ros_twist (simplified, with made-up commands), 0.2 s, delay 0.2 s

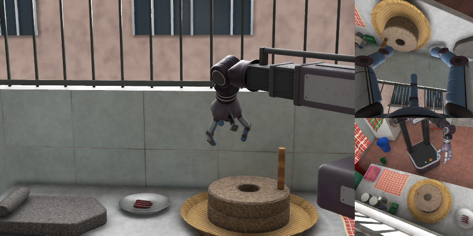R 713 -67 399, 40 -35 -85, 81 56 15, 86, tips 0 -56 147, 42 24 147, -42 24 147. Camera -517 1076 834, 77 -60 -22, -62 -79 -1

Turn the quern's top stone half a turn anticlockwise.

twist: {linear: {x: 0.073, y: -0.208, z: 0.015}, angular: {x: 0.12, y: -0.47, z: -1.61}}
gripper: {position: 0.070}
thumb: {thumb_x: 0.000, thumb_y: -0.005, thumb_z: 0.000}
index: {index_x: -0.027, index_y: -0.014, index_z: -0.005}
middle: {middle_x: 0.027, middle_y: -0.014, middle_z: -0.005}
